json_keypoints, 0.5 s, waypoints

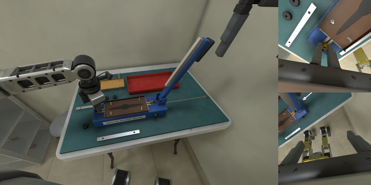R 359 -184 397, 0 0 -100, 0 -100 0, 110. L 355 236 106, -4 8 -100, -65 -76 -4, 14. Base. Head 9 47. Camera 119 13 495, 67 11 -73, 16 -99 0
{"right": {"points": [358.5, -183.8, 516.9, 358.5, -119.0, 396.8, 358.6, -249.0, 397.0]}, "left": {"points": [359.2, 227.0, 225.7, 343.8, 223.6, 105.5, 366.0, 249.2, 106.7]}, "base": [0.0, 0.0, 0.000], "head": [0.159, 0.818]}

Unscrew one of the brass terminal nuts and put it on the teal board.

{"right": {"points": [358.9, -183.6, 517.2, 358.9, -118.7, 397.2, 358.9, -248.7, 397.3]}, "left": {"points": [358.2, 227.4, 225.3, 358.8, 227.4, 104.9, 350.4, 245.5, 106.5]}, "base": [-0.3, -0.1, -0.001], "head": [0.157, 0.816]}
